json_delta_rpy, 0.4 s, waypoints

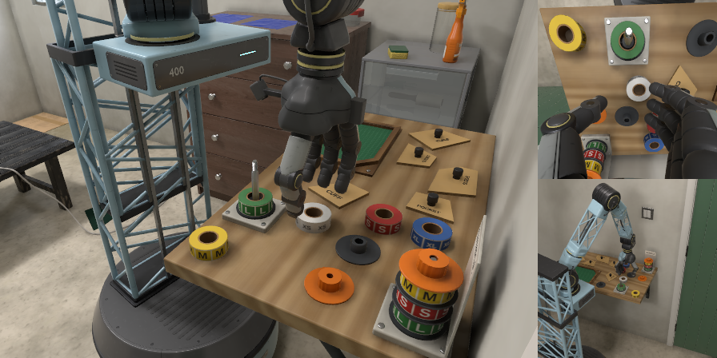R 547 -104 86, -2 0 -100, -14 99 0, 67, tips 0 -46 176, 30 44 178, 0 44 178, -30 44 178. Camera 834 -524 400, -57 64 -51, 75 66 0

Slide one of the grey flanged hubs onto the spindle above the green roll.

{"arm": {"position": {"x": 77.4, "y": 14.9, "z": -9.5}, "rotation": {"roll": -0.2, "pitch": -0.5, "yaw": 2.0}, "thumb": {"thumb_x": 0.0, "thumb_y": -0.4, "thumb_z": 0.0}, "index": {"index_x": 0.0, "index_y": 0.4, "index_z": 0.0}, "middle": {"middle_x": 0.0, "middle_y": 0.2, "middle_z": 0.0}, "ring": {"ring_x": 0.0, "ring_y": 0.4, "ring_z": 0.0}}}
